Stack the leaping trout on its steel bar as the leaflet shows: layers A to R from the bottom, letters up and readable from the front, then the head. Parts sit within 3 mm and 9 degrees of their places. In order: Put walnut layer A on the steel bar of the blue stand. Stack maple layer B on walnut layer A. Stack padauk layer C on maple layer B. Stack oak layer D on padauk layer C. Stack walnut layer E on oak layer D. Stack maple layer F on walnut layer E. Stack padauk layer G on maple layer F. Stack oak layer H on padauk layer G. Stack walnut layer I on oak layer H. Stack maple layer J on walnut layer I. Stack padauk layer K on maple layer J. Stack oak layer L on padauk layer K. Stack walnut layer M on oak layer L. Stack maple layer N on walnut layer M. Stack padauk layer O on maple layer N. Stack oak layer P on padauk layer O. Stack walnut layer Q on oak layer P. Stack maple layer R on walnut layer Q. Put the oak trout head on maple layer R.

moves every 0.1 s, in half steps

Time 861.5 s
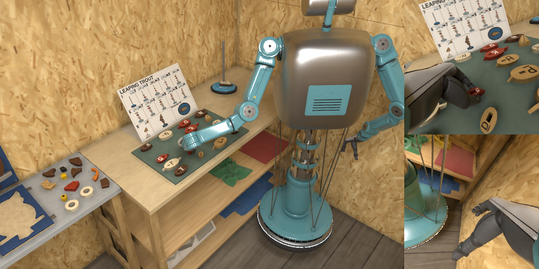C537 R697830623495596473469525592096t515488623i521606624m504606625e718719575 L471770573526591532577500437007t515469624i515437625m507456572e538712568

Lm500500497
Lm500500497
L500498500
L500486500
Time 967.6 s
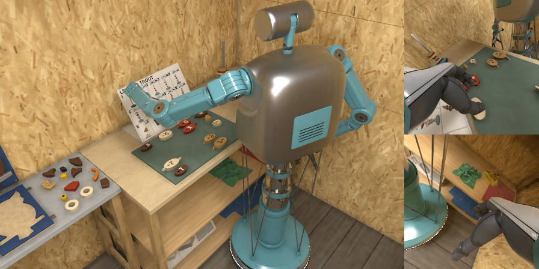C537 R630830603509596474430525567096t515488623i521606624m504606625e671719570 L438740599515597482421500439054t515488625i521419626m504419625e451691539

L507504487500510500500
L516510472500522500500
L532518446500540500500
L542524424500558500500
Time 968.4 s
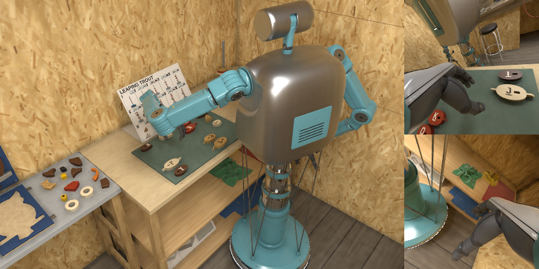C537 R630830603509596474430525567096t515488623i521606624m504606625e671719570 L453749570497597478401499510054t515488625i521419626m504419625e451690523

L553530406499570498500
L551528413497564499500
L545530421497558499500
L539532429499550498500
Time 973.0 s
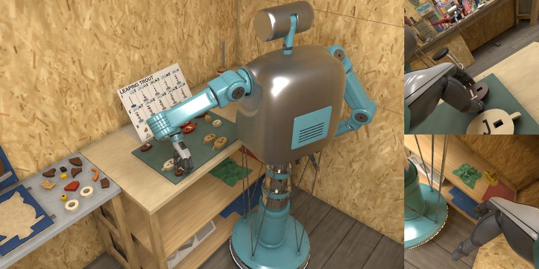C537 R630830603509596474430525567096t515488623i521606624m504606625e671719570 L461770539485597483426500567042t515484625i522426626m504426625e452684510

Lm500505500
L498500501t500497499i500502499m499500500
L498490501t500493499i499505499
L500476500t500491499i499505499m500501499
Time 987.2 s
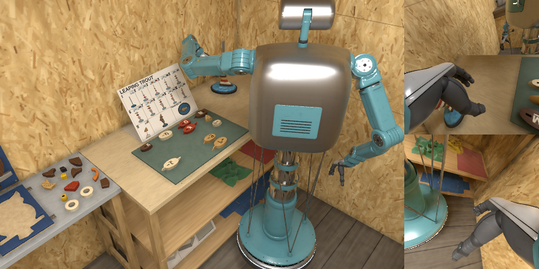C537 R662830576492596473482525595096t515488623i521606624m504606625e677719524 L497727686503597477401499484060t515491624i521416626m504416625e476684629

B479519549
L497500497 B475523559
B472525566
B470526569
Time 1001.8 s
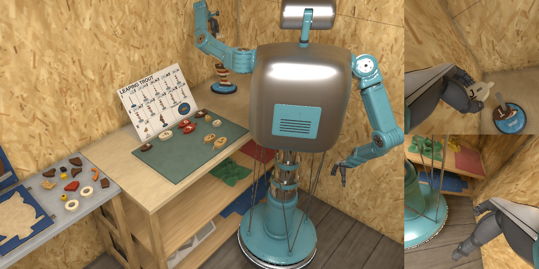C537 R665830574491596474487525596096t515488623i521606624m504606625e677719522 L510685740522597495478500403043t515484624i521426626m504425625e496664653

L514502490
L517504482501500504500
L521504479
L523506480e480514483
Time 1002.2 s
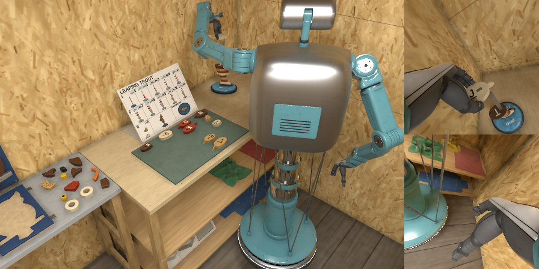C537 R665830574491596474487525596096t515488623i521606624m504606625e677719522 L514686736520598496478501403043t515484624i521426626m504425625e492668650

L520508483498498501500e483508486
L513508488
L508510493
L503510497
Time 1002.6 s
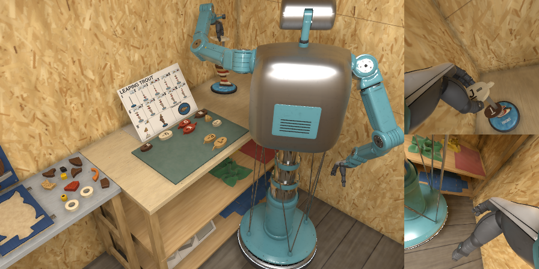C537 R665830574491596474487525596096t515488623i521606624m504606625e677719522 L517688734520598495478500402043t515484624i521426626m504425625e490669648

L502512499
L500512500
L500512500
L500508500
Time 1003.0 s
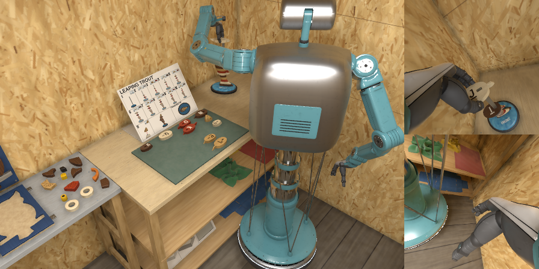C537 R665830574491596474487525596096t515488623i521606624m504606625e677719522 L517691734520598495478500402043t515484624i521426626m504425625e489671647

hold
hold
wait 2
L500500500
L502502499
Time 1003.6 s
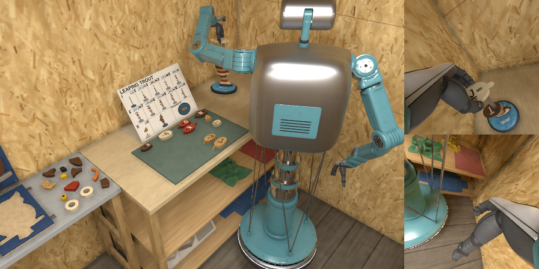C537 R665830574491596474487525596096t515488623i521606624m504606625e677719522 L517691734520598495478500402043t515484624i521426626m504425625e489671647

L502506499
L500508500
L500508500
L500508500
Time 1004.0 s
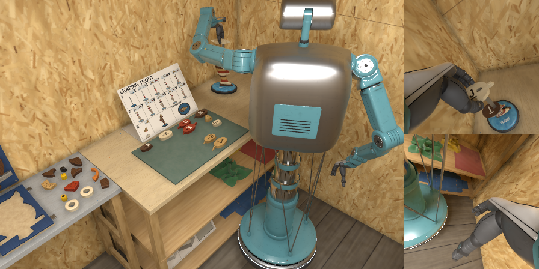C537 R665830574491596474487525596096t515488623i521606624m504606625e677719522 L517693734520598495478500402043t515484624i521426626m504425625e489671647

L500506500
hold
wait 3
L500506500
L500514500
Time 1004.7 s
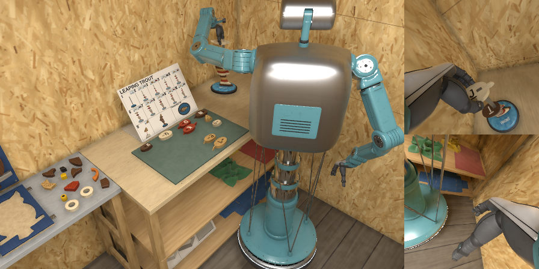C537 R665830574491596474487525596096t515488623i521606624m504606625e677719522 L517694734520598495478500402043t515484624i521426626m504425625e489672647

L500526500
L500538500501500497500
L498550501501500496500
L497558499499500496500
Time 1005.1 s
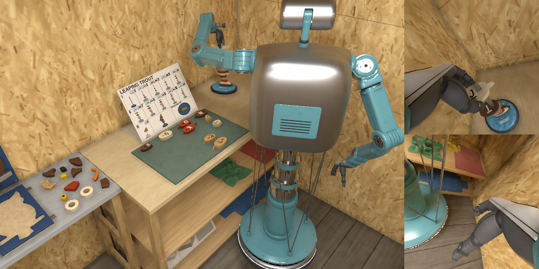C537 R665830574491596474487525596096t515488623i521606624m504606625e677719522 L517701734521598496478500402043t515484624i521426626m504425625e488676645

L500568500
L500576500499500498500
L500582500
L500582500
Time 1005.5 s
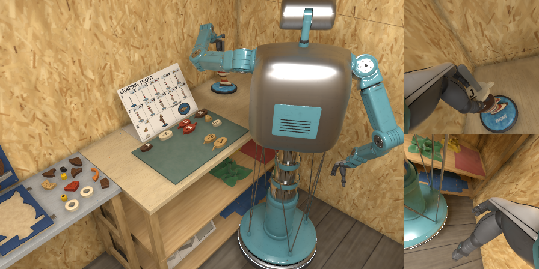C537 R665830574491596474487525596096t515488623i521606624m504606625e677719522 L517717734523597495478500402043t515484624i521426626m504425625e488682643

L500568500
L500550500
L502530499
L499516498
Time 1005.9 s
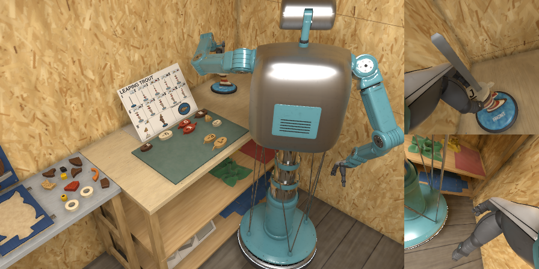C537 R665830574491596474487525596096t515488623i521606624m504606625e677719522 L517728734523597495478500402043t515484624i521426626m504425625e490687642

hold
L500504500
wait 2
L500500500t500495499i500503499m500501500
Lt500498500i500501500
Lt500501500i500499500m500499500
Lt500501500i500499500
Lt500502500i500498500m500498500
Lt500503500i500497500m500497500
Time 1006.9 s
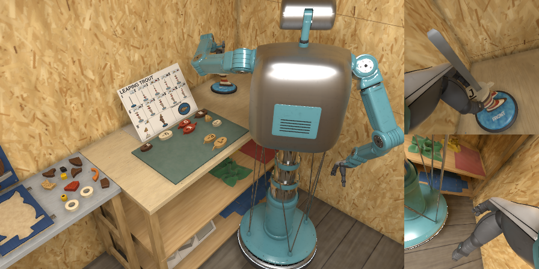C537 R665830574491596474487525596096t515488623i521606624m504606625e677719522 L517729734523597495478500402046t515485624i521424625m504424625e490687642

Lt500505500i500493500m500494500
Lt500505500i500492500m500493500
Le506508500
Le515520502
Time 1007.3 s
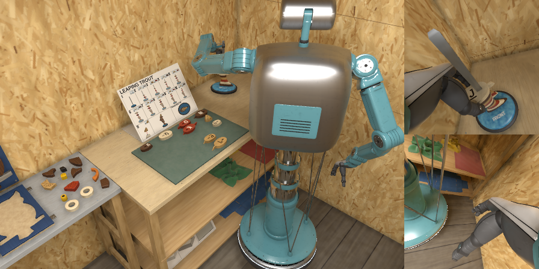C537 R665829574491596474487525596096t515488623i521606624m504606625e677719522 L517729734523597495478500402059t515491624i521416625m504416625e490687642

Le520526502
Le521526502
Le520522502
hold
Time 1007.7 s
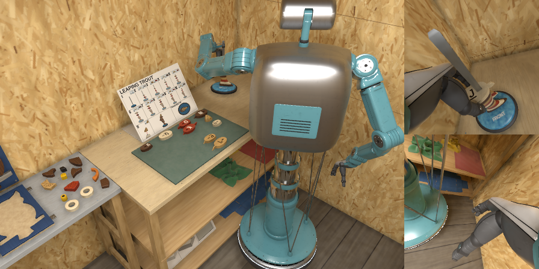C537 R665830574491596474487525596096t515488623i521606624m504606625e677719522 L517729734523597495478500402060t515491624i521416625m504416625e494693642

hold
hold
L492492502
L484484503
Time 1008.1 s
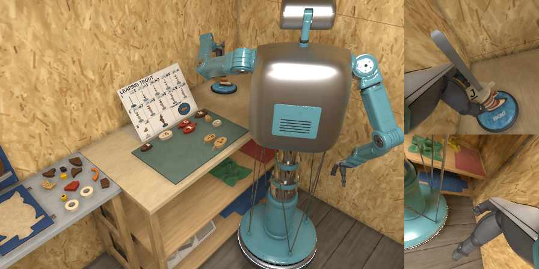C537 R665830574491596474487525596096t515488623i521606624m504606625e677719522 L516728734523597495478500402060t515491624i521416625m504416625e494693642

L468472506
L456462507500502500500
L451460498500508500500
L454468479500516500500
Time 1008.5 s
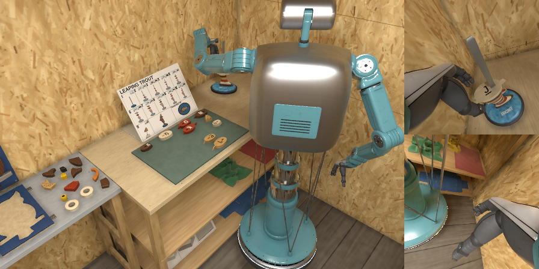C537 R665830574490596474487525596096t515488623i521606624m504606625e677719522 L507721734522597494474500403060t515491624i521416625m504416625e493688644

L458482444500532500500
L462498411500546500500
L466508389500558500500
L467512380498564501500
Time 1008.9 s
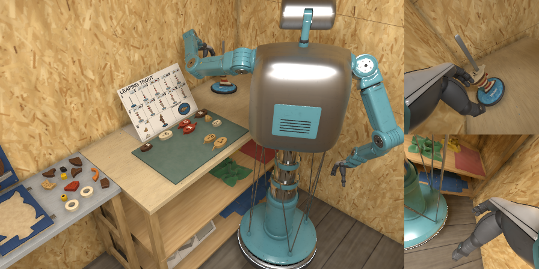C537 R665830574491596474487525596096t515488623i521606624m504606625e677719522 L499720714518598488443500418060t515491624i521416625m504416625e483688635

L470514377497564499500
L470514377497564499500
L470522377497564499500
L471532379497564499500
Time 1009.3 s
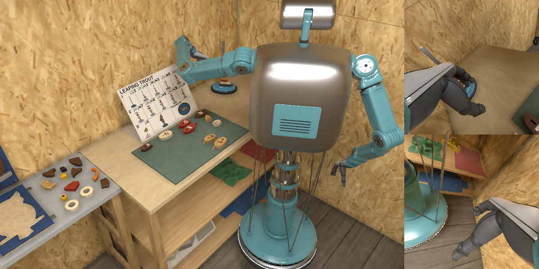C537 R665830574490596474487525596096t515488623i521606624m504606625e677719522 L492724689511598481412500453060t515491624i521416625m504416625e473687622

L473546385497560499500
L474556389497558499500
L474562389498558501500
L474566389498556501500e480494448
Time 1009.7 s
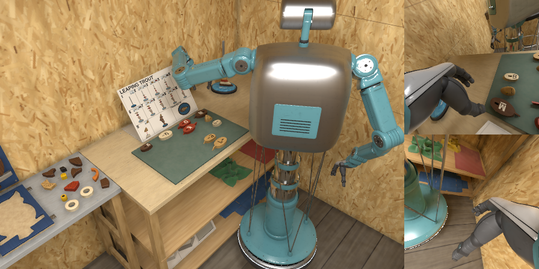C537 R665830574491596474487525596096t515488623i521606624m504606625e677719522 L485736665501598478400500493060t515491624i521416625m504416625e468688610

L475566391498556501500e480486450
L475566391498556501500e485490450
L476564394498554501500e490498449
L476560401498550501500e489488457
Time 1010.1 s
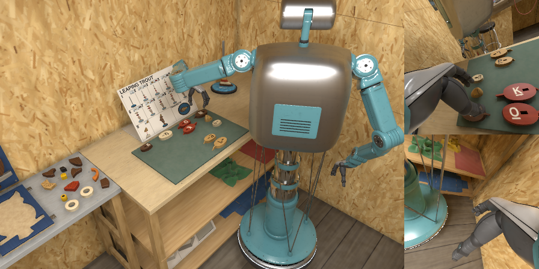C537 R665830574491596474487525596096t515488623i521606624m504606625e677719522 L480750643492598479405500533060t515491624i521416625m504416625e465686599

L478552408498548501500e491486463
L481544418498546501500
L485532438498536501500
L489520457498526501500
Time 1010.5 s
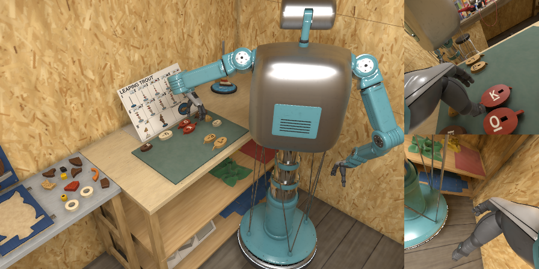C537 R665830574491596474487525596096t515488623i521606624m504606625e677719522 L475758628486597482419500559060t515491624i521416625m504416625e463684591

L495510478498514501500
hold
L500500500500500500500
hold
hold
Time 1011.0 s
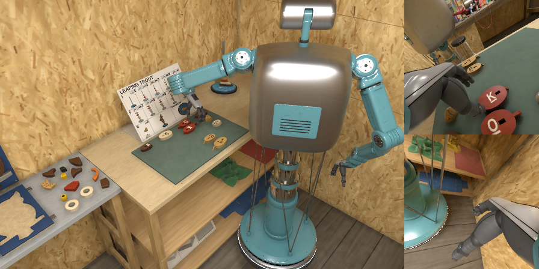C537 R665830574491596474487525596096t515488623i521606624m504606625e677719522 L475759626486597482422500562060t515491624i521416625m504416625e463684590

hold
hold
L494502495497500497500
L486506490494498494500
L478510482491498486500e497492511
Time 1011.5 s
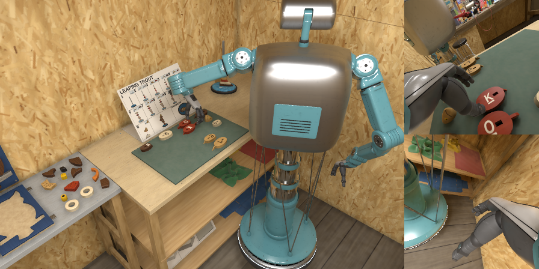C537 R665830574490596474487525596096t515488623i521606624m504606625e677719522 L473760624489597479421505562060t515491624i521416625m504416625e463684590

L470514478488498483500e496486522
L471518480489498485500e501498523
L479520486492498488500e505512517
L491522492
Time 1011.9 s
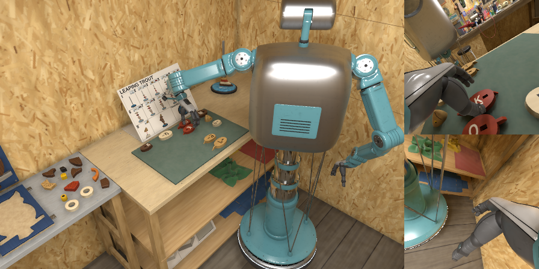C537 R665830574491596474487525596096t515488623i521606624m504606625e677719522 L469763620499596473422517560060t515491624i521416625m504416625e464684594

L497520499
L500514500
L501508497
L505504494
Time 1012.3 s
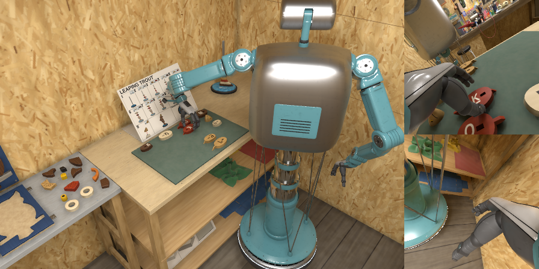C537 R665830574491596474487525596096t515488623i521606624m504606625e677719522 L469766620500596472422517560060t515491624i521416625m504416625e465687595

L508500493t501500500
L512500492
L512500492
L507496496
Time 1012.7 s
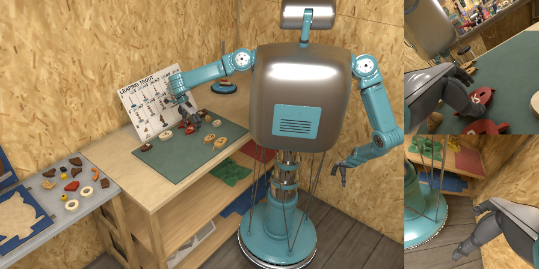C537 R665830574491596474487525596096t515488623i521606624m504606625e677719522 L471766618500596472422517560060t515491624i521416625m504416625e464686593

L501492497
L501482504501500502500
L503472510501500504500
L513472521508500512500
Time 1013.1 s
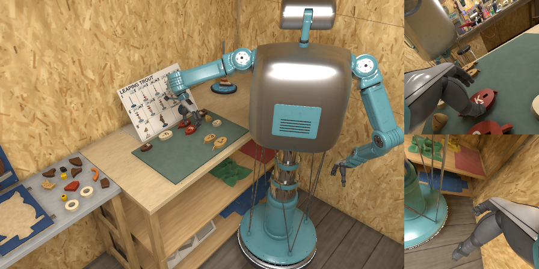C537 R665830574491596474487525596096t515488623i521606624m504606625e677719522 L471762620497596473421514560060t515491624i521416625m504416625e463683592

L522478531512500519500
L521486529512500517500
L515492522510498512500
L508496512
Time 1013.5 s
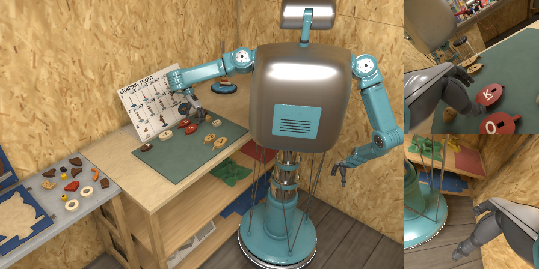C537 R665830574491596474487525596096t515488623i521606624m504606625e677719522 L475759625486597482420500560060t515491624i521416625m504416625e462681591

L503498503503500501500
hold
hold
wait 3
L494506495498498501500m500499500
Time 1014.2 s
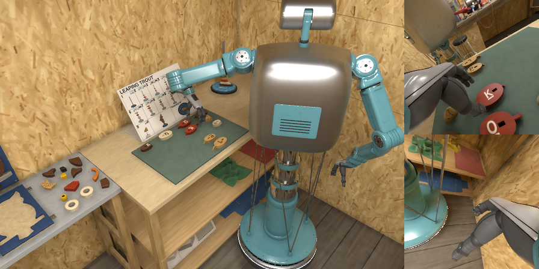C537 R665830574491596474487525596096t515488623i521606624m504606625e677719522 L475759625486597482420500560060t515491624i521416625m504416625e462681591

L491512490
L485522484500496500500e500502494
L480530477500494500500
L481532479500494500500
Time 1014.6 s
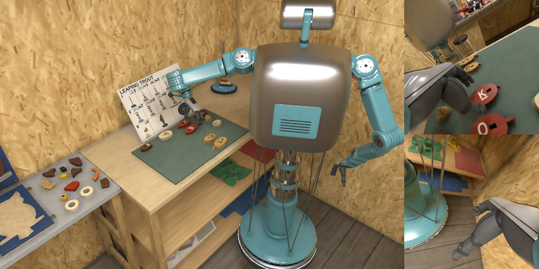C537 R665830574491596474487525596096t515488623i521606624m504606625e677719522 L472763622487597481418500558060t515491624i521416625m504415625e462681589

L486530483500496500500
L491528490
L494524494
L496518495
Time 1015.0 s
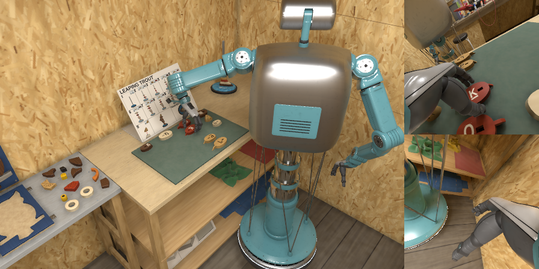C537 R665830574491596474487525596096t515488623i521606624m504606625e677719522 L470769619487597480417500556060t515491624i521416625m504415625e463684589

L499512496
Lm500500501
hold
Lm500499502
Lm500498502
Lt500497500i500503500m500502501
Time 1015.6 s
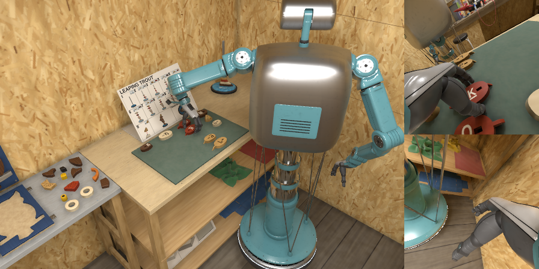C537 R665830574490596474487525596096t515488623i521606624m504606625e677719522 L470770619488597480417501556060t515491624i521416625m504416624e463685589

L497504499t500494500i500505500m500504501
L497502499i500505500
Lt500495500i500505500m500505500
L497502499t500496500i500505500m500505500
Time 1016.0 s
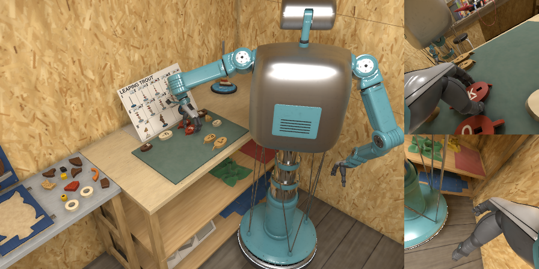C537 R665830574490596474487525596096t515488623i521606624m504606625e677719522 L470770619488597480417501556051t516486624i521421625m504418625e463685589

Lt499496500i500505500m500505500
Lt499501500i500501500m500505500
Lm500505500
Lt500501500i500499500m500505500e507518489
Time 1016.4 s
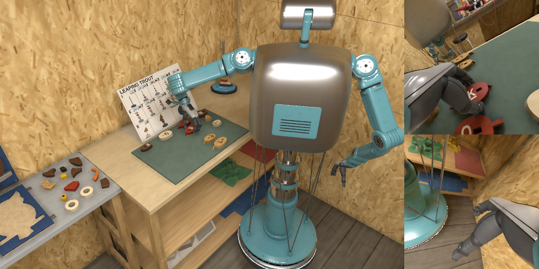C537 R665830574490596474487525596096t515488623i521606624m504606625e677719522 L470770619487597480417501557047t515485624i521423626m504423625e463684589

Lt500497500i500502500m500499500e516538478
Lt501492499i500505499m500499500e521550475
Le525552478
Lt500493499m500502500e522542483
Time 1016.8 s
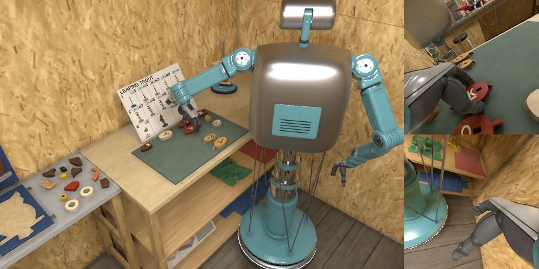C537 R665830574491596474487525596096t515488623i521606624m504606625e677719522 L469770619487597481417501556045t515484624i521425625m504423625e467693584

hold
Li500505500
hold
hold
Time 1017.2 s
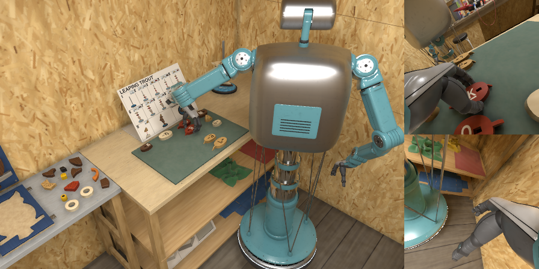C537 R665830574491596474487525596096t515488623i521606624m504606625e677719522 L469770619487597481417501556044t515484624i521425626m504423625e469696583

L500490500
L500474500e488478495
L498452501e477452494
L500440500e475442495
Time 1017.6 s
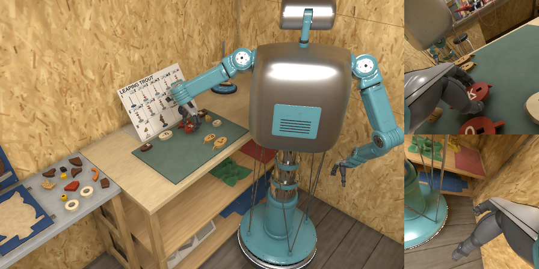C537 R665830574491596474487525596096t515488623i521606624m504606625e677719522 L469765619487597481417500556045t515484624i521425626m504423625e466691582

L500448500e484458495
L500464500
L500482500
hold
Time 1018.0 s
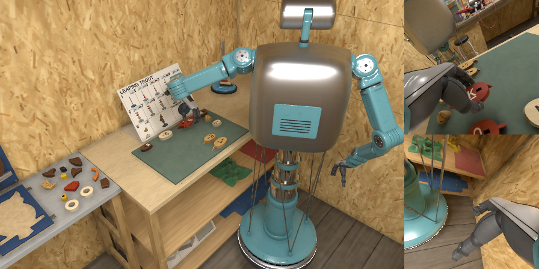C537 R665830574491596474487525596096t515488623i521606624m504606625e677719522 L469756619487597481417500556045t515484624i521425626m504423625e464685581

hold
L501492516500494500500
L504480539500486500500
L507462569500474500500e489476552
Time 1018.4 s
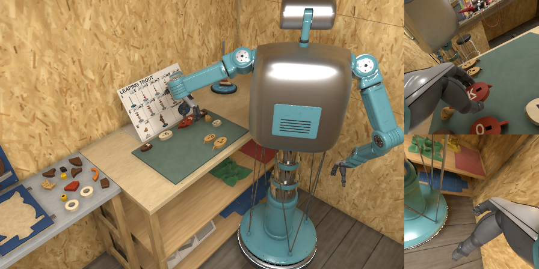C537 R665830574491596474487525596096t515488623i521606624m504606625e677719522 L470755621488597480416500554045t515484624i521425626m504423625e464685584

L510450593500464500500e486460569
L512442607500458500500
L511440610500458500500t502493500
L510448593500464500500
